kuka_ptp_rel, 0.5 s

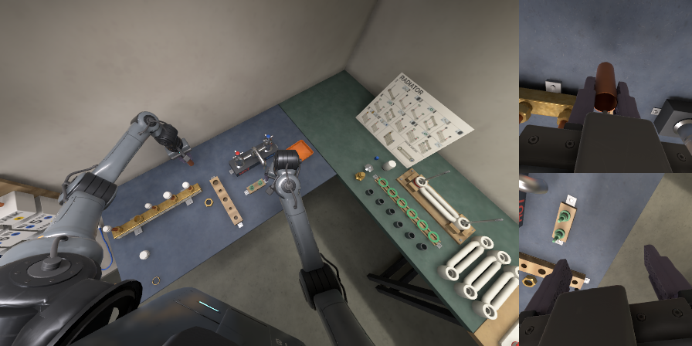R joints 19 -9 -37 84 17 -106 22, 462 33 231, 0 0 -100, 0 -100 0, 94. L joints 22 48 -20 64 -78 -38 129, 441 505 138, 1 1 -100, 81 -59 0, 27. Torso joints 637. Base. Head 22 69. Camera 212 21 944, 34 14 -93, 37 -93 0

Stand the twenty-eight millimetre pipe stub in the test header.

L: PTP_REL {A1 -25.37, A2 28.08, A3 0.59, A4 30.15, A5 10.59, A6 21.80, A7 17.93}
L: GRIP(0.0)
